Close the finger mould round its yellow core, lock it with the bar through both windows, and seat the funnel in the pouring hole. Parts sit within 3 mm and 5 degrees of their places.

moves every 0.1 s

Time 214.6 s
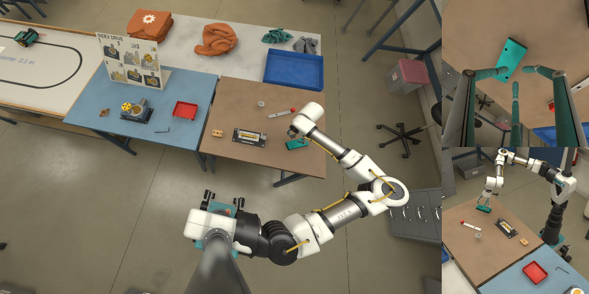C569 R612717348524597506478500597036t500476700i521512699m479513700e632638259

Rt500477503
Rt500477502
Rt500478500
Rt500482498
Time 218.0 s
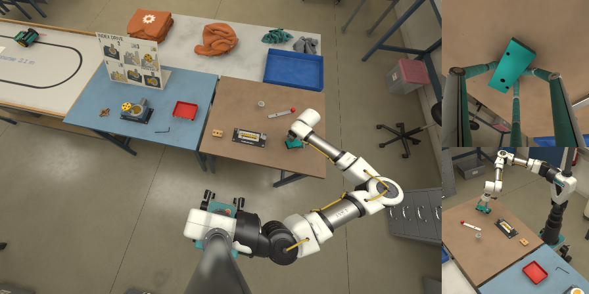C569 R616729348523597506476500597043t500452700i513511700m486511700e633642259

R499491499
R498483499500499500500
R496473499500498500500
R493468499500495500500
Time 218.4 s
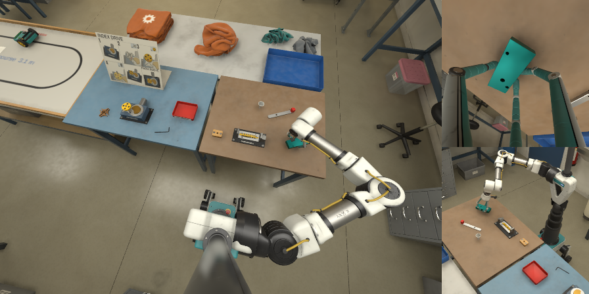C569 R615725348523597506475500597042t500451700i514510700m487510700e632641259

R488467499500490500500
R483470499500484500500
R481475499500480500500
R480480498499479499500
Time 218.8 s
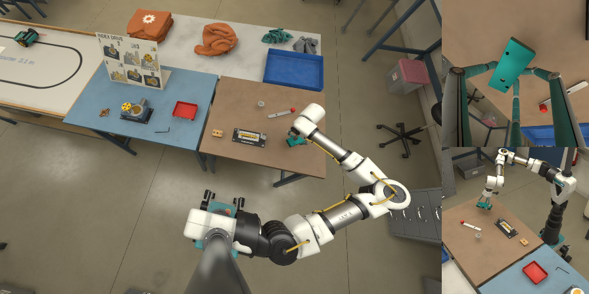C569 R611716348522597510463499593042t500451700i514510700m487510700e633638257

R481484498499478499500e501494496
R480485499500478500500e502495495
R480487499500477500500e501496495
R479489498500478500500e501498496
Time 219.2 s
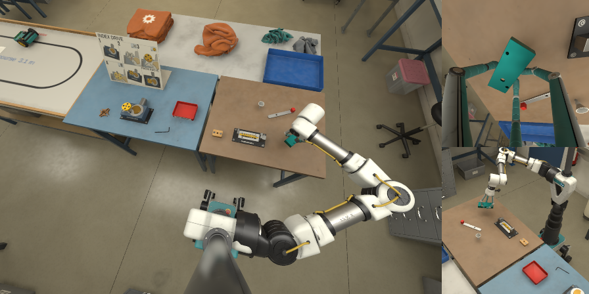C569 R605711348519597515439500580042t500451700i514510700m487510700e633636256

R478489499500478500500e501499497
R477489499500478500500e501498497
R476490498500477500500e500497498
R476491498500477500500
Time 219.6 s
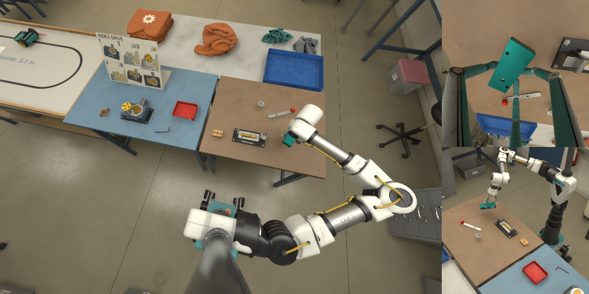C569 R596708349514597520418500558042t500451700i514510700m487510700e633635255

R475492498500478500500
R475492499500478500500
R474493500500478500500
R473493499500478500500
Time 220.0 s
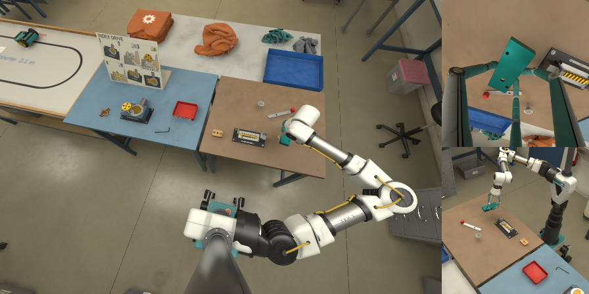C569 R588706349508597523406500533042t500451700i514510700m487510700e633635256

R473494499500478500500
R473494499500478500500
R473495499500477500500
R473496499500477500500e497497505
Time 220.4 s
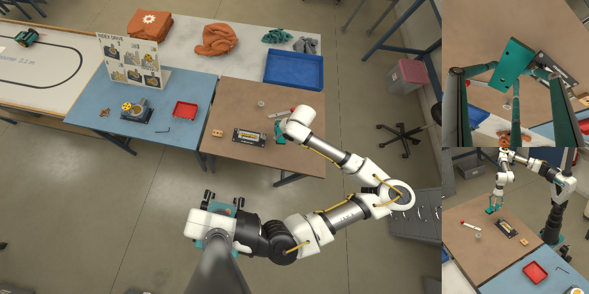C569 R578705349501597524400499507042t500451700i514510700m487510700e632635258

R473496500500478500500
R474496500500478500500
R474497500500478499500
R474498499500478500500
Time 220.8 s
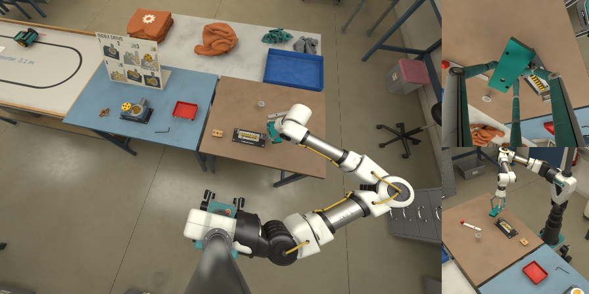C569 R570704349495597524401499483042t500451700i514510700m487510700e630633261

R474498500500478500500
R475498500500478500500
R476499500501477500500
R476499500501477500500e495500509
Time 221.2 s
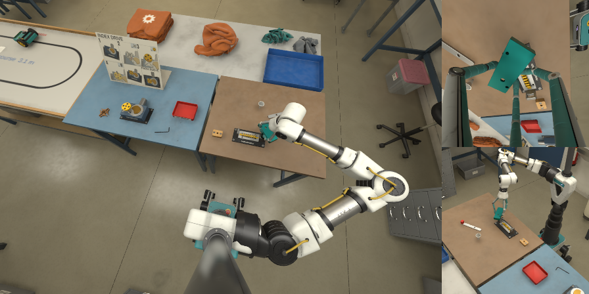C569 R560704349489597521411500454042t500451700i514510700m487510700e628633265

R477500500501478500500e495499509
R478500500500478500500
R479501500500478500500
R481501500500478500500
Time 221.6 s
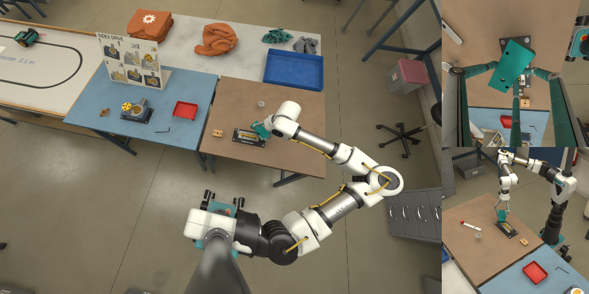C569 R553705350483597517427499432042t500451700i514510700m487510700e626633269

R481502500501478500500
R482501500501478500500
R483502500501478500500
R485502500500478499500e492501512
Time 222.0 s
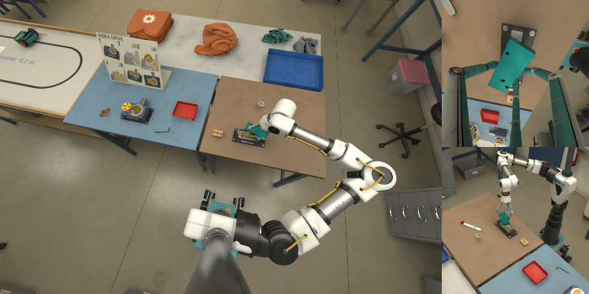C569 R546706350479597513448500415042t500451700i514510700m487510700e624635273

R487503500500478499500e493502511
R489502500500480500500e494502509
R492502500501483500500e496505507
R494501500501487500500e497504505
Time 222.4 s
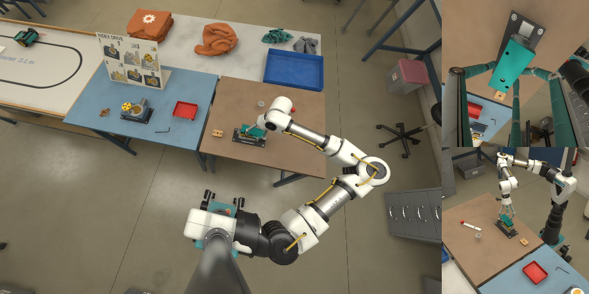C569 R542708349477597507470500404042t500451700i514510700m487510700e622635277

R496500499501492500500e498503503
R497498499500496500500
hold
hold
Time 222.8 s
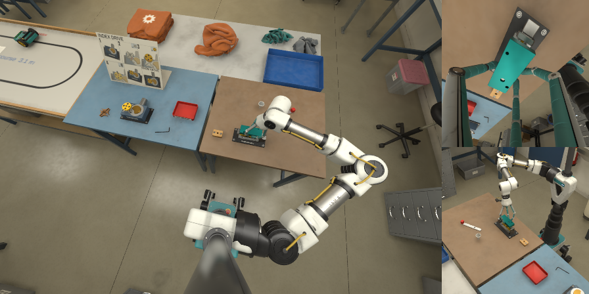C569 R542709350476597505478500402042t500451700i514510700m487510700e621636278

hold
R499502500500500500500
R498505500
R498509500
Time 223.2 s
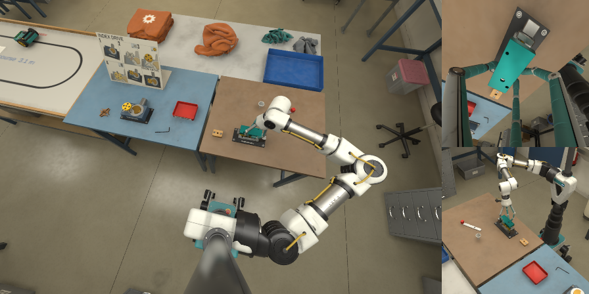C569 R542710350476597505478500402042t500451700i514510700m487510700e621636278

R499510499
R499512499500500500500
R499515499
R499518499
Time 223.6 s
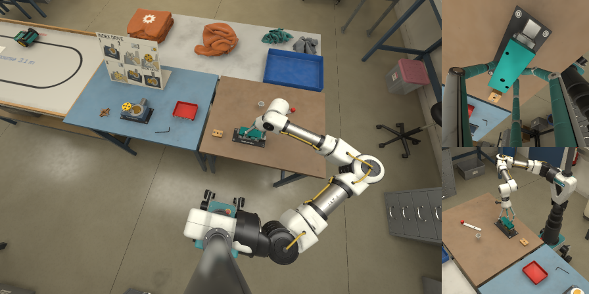C569 R542715350476597505478499402042t500451700i514510700m487510700e621639279

R499518499
R499514499
R499510499
R499507499e501501499
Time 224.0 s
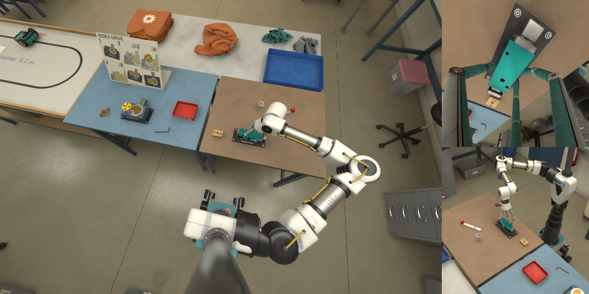C569 R542721350476597505478499402042t500451700i513510700m487510700e621642279

R499506499
hold
hold
hold
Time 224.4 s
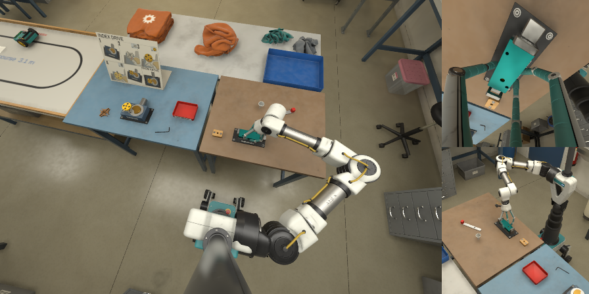C569 R542722350476597505478499402042t500451700i513510700m486510700e621642279

Rt500477499i500496499m500496499
Ri500494498m500494498
Rt500477498i500492498m501493497
Rt500490499m501493497
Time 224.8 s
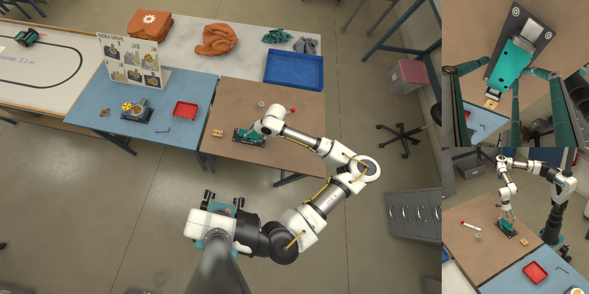C569 R541722349476597505478499402056t500429699i513508699m486508699e621642280

Rt500502501i500492499m502493498
Rt500506501m503493499
hold
hold
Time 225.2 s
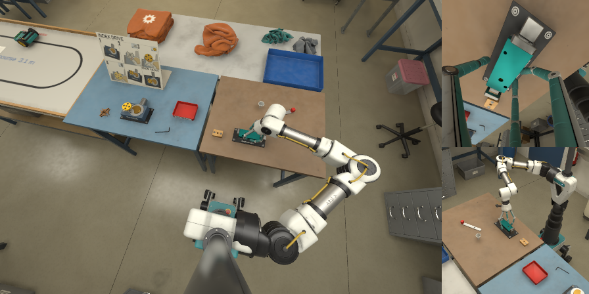C569 R541722349476597504478499402053t500432699i514507699m486507699e621642280

hold
hold
R500491500t500501501i500501501m500502501
R500482499i499502501
R502473499500503500500i499502501m501502501
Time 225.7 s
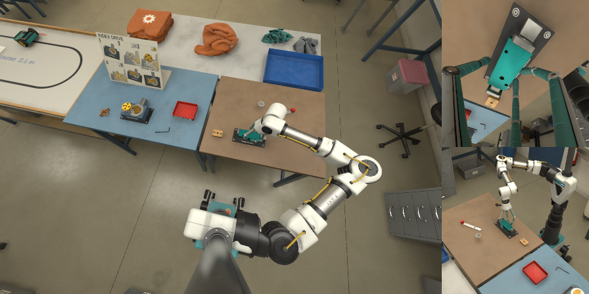C569 R542719349476597505478499403054t500433700i514509700m486509700e621641279

R504470500499506501500i498500501m501500501
R508475504497512501500i499499500m500499500
R512482506496517502500t500500499i500499499
R514488508496521502500i501499499m500499499
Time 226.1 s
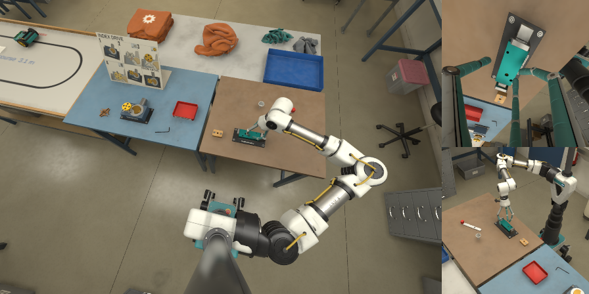C569 R545711350475597505463496407052t500433700i512508700m487508700e622638277

R515491508496522502500e505496492
R514493507496522502500e503495494
R513494506495522503500
R513494507496523503500
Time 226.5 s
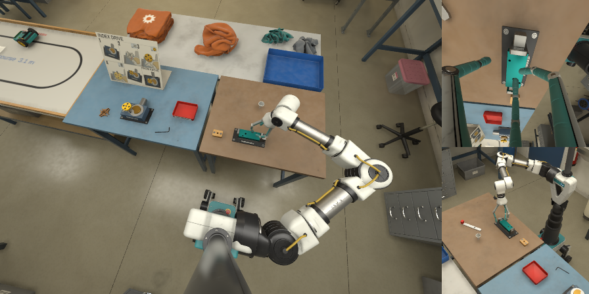C569 R550709353473596507440489421053t500433699i513508700m487508700e624636274

R513495507496523503500
R513495507496523502500
R514496507495522502500
R515496507495522503500
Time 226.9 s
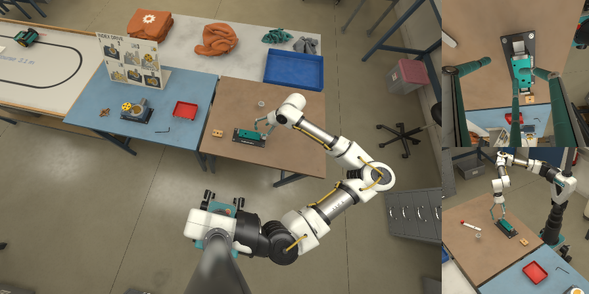C569 R555708356473596509421483441053t500433699i513508700m487508700e625636272

R515496507495522503500e503499495
R515496508495523503500e504497493
R516496509495523503500e502498496
R516496509496523503500e503500495
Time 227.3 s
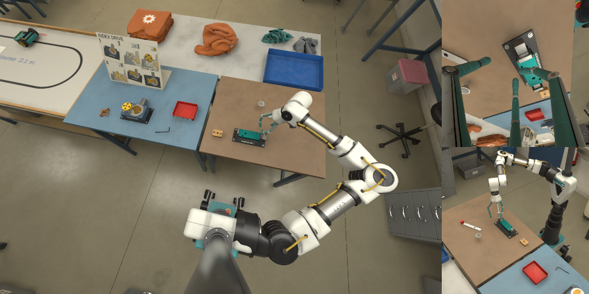C569 R560707359472595511410478463053t500433699i513508700m487508700e626636271

R517497508496522503500e504501494
R517497509496522503500e503499495
R518497509495522504500
R517497510495523504500
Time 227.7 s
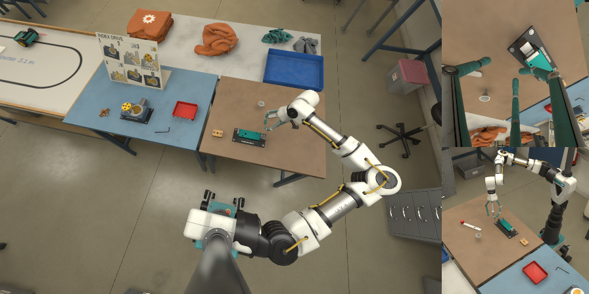C569 R567706362471595514405472489053t500433699i513508700m487508700e627635269

R518498509495522504500
R518498509495522504500
R519498509495522504500
R519498510495523504500
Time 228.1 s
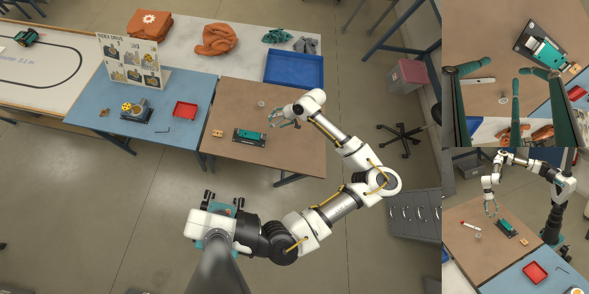C569 R574706366470594516408467521053t500433699i513508700m487508700e627635268

R519498510496523504500
R519498510496522504500e500500500
R519498510496522504500e500497499
R519498510495522504500
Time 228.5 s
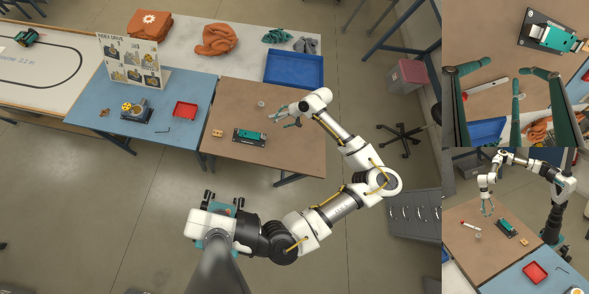C569 R581706371470593519419464546053t500433699i513508700m487508700e627635268

R519499510495522504500
R520499510495522505500
R520500510495522505500
R519499510496522505500
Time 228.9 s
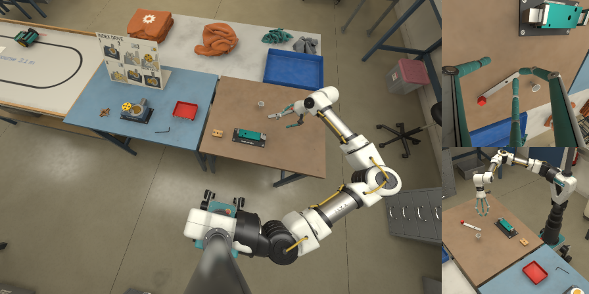C569 R589706375469593521437463568053t500433699i513508700m487508700e627635268

R519500510496522505500
R519500510496522505500
R519500510495522505500e497499505
R519500510495522505500
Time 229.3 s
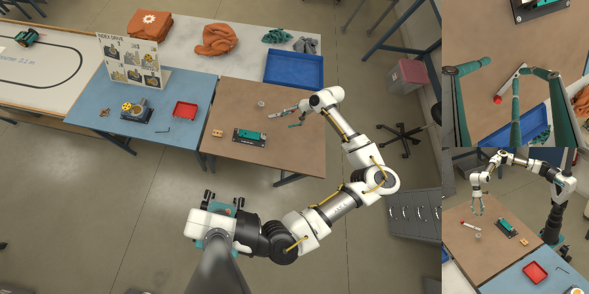C569 R596707379469592524460465584053t500433699i513508700m487508700e627636269

R518500510495522505500
R518500509496522505500
R518501509496522505500
R518501509496522506500
